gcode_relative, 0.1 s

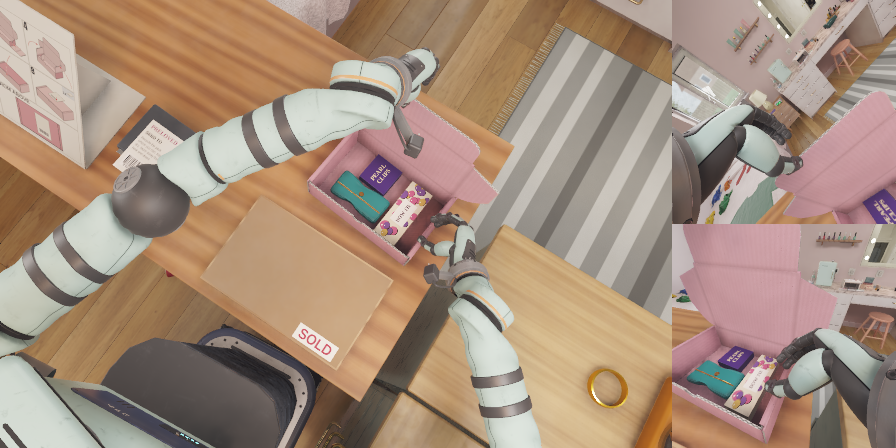R 548 -230 112, 13 66 -74, 98 -19 -1, 28, tips 13 19 105, 18 60 105, 3 60 105. L 671 -107 304, 20 -3 -98, -96 19 -21, 28, tips 12 -19 104, 17 -60 105, 3 -60 105. Base. Camera 274 -161 976, 23 9 -97, 45 -89 2

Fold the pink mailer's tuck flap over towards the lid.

T1 G91 G1 X0.2 Y0.9 Z-0.8 A0.0 B0.0 C0.0 S28.1
T2 G91 G1 X-0.9 Y0.7 Z0.0 A0.0 B0.0 C0.0 S28.6
